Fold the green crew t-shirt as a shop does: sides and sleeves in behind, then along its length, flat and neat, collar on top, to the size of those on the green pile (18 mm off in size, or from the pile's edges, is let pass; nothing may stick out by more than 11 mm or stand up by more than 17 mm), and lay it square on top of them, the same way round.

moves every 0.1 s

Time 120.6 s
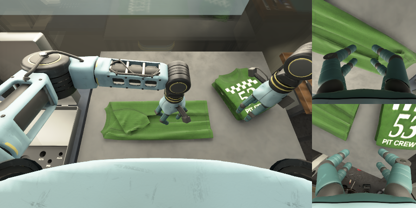C564 R584619304498600491588506548064t518460631i519539631m481539631r481460631e627549247 L515637305499600490410495457033t519525631i519475631m481475631r481524631e440572304 E500564

R509490501503517498500 L523503507504515499500
R509491501503517499500 L523504507503516499500
R508492500503517499500 L523504506503516499500
R508493500503517499500 L523505506503516498500
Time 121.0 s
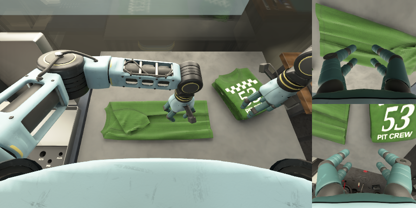C564 R588617305498600495595503530064t518460631i519539631m481539631r481460631e628548243 L523639308498600494404497473033t519525631i519475631m481475631r481524631e448572304 E500564

R507494500503517499500 L522506506504515498500
R506495501503517499500 L522507505504515498500
R505496501503518498500 L521508505504515498500
R504496500502517498500 L520508504503514499500
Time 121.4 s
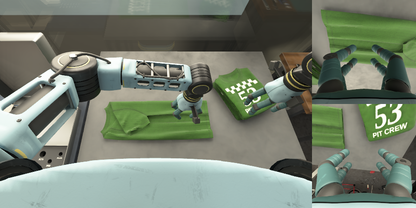C564 R590615305499600498599502511064t518460631i519539631m481539631r481460631e628547240 L530641310499600498400499490033t519525631i519475631m481475631r481524631e456572303 E500564

R503497500502512499500 L515506502503510499500
L508503501502506499500
L502501499
hold
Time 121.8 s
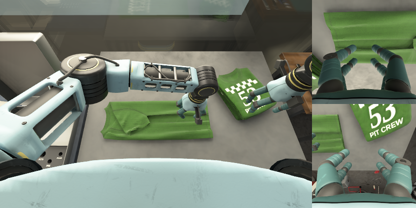C564 R591614305499600500600501500064t518460631i519539631m481539631r481460631e627546239 L534643311500600500400500499033t519525631i519475631m481475631r481524631e459572301 E500564

hold
hold
B500499500
B500492500
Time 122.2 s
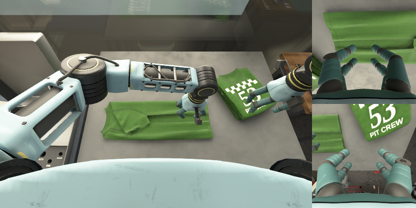C564 R591614305499600500600501500064t518460631i519539631m481539631r481460631e628546239 L534643311500600500400500499033t519525631i519475631m481475631r481524631e460572301 E500564

B500479500
B500467500
B500460500
B500462500
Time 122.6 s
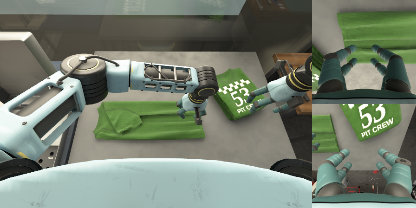C565 R593617307500600500600500502064t518460631i519539631m481539631r481460631e631549241 L536646311501600500400501498033t519525631i519475631m481475631r481524631e462575300 E500564

B500471500
B500485500
hold
R492497499
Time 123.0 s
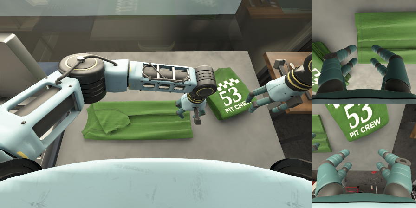C564 R588613303499600500600501500064t518460631i519539631m481539631r481460631e624544237 L531641308500600500400500500033t519525631i519475631m481475631r481524631e455570299 E500564

hold
hold
hold
hold
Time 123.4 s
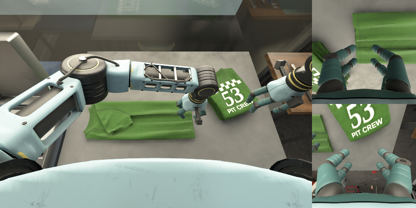C564 R592615307499600500600501501064t518460631i519539631m481539631r481461631e629547241 L535644312500600500400500499033t519525631i519475631m481475631r481524631e460573302 E500564

hold
hold
R498499499 L498504499
L499510499
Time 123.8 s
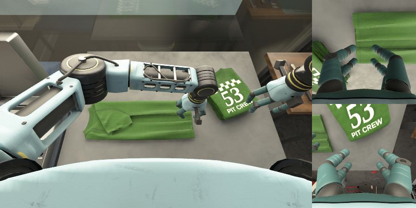C564 R591615307499600500600501501064t518460631i519539631m481539631r481460631e628547241 L534644312500600500400500499033t519525631i519475631m481475631r481524631e460573302 E500564

L500514499
L499516499
L499515499
L498515499
